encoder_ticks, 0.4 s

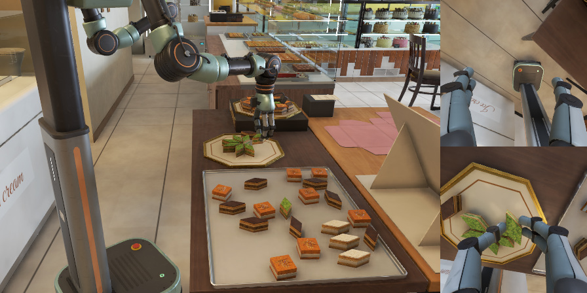R joints -1 27 87 27 -87 106, 408 -404 79, 0 0 -100, -29 -96 0, 21, tips 0 -20 145, 12 16 145, -12 20 147. L joints 7 -4 108 -5 -115 88, 437 219 202, 0 0 -100, 0 -100 0, 126, tips 0 75 145, 12 -74 147, -12 -74 147. Torso joints 945. Base. Camera -427 -1211 546, 58 71 -41, 78 -63 1
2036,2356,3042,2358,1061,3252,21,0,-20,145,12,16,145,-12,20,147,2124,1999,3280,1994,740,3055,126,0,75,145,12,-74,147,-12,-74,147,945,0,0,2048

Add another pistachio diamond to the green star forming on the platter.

2096,2241,3010,2243,1032,3381,6,0,-16,144,12,17,146,-12,14,145,2124,1998,3281,1992,740,3054,126,0,75,145,12,-74,147,-12,-74,147,945,0,0,2048
